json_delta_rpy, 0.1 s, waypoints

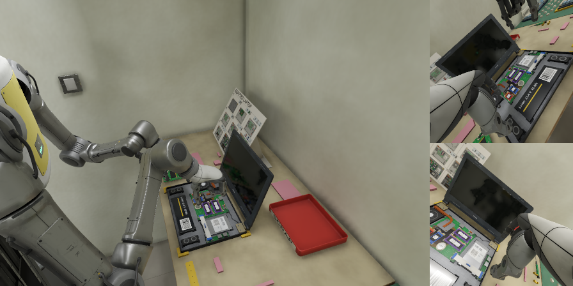R 524 -174 1022, -1 0 -100, 99 -16 -1, 45, tips 12 9 134, 16 94 135, 6 47 80, -11 44 72. L 498 66 946, -1 1 -100, -83 56 1, 45, tips 12 -9 134, 16 -94 135, 6 -47 80, -11 -43 71. Base. Camera 248 -741 1602, 40 76 -52, 86 -50 -6

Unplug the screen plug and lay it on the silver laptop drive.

{"right": {"position": {"x": 9.2, "y": 6.1, "z": -10.0}, "rotation": {"roll": -0.1, "pitch": 0.1, "yaw": 0.2}, "grip": 0.31, "thumb": {"thumb_x": 2.0, "thumb_y": 10.0, "thumb_z": 0.0}, "index": {"index_x": 0.0, "index_y": -10.0, "index_z": 0.0}, "middle": {"middle_x": -0.1, "middle_y": -0.6, "middle_z": 0.5}, "ring": {"ring_x": -0.2, "ring_y": -0.7, "ring_z": -0.7}}, "left": {"position": {"x": -4.4, "y": -6.2, "z": -6.4}, "rotation": {"roll": -0.5, "pitch": 0.1, "yaw": -9.5}, "grip": 0.31, "thumb": {"thumb_x": 2.0, "thumb_y": -10.0, "thumb_z": 0.0}, "index": {"index_x": 0.0, "index_y": 10.0, "index_z": 0.0}, "middle": {"middle_x": -0.1, "middle_y": 0.6, "middle_z": 0.5}, "ring": {"ring_x": 0.0, "ring_y": 0.0, "ring_z": -0.1}}, "base": {"forward": 0.2, "left": -0.9, "turn_left": 0.1}}
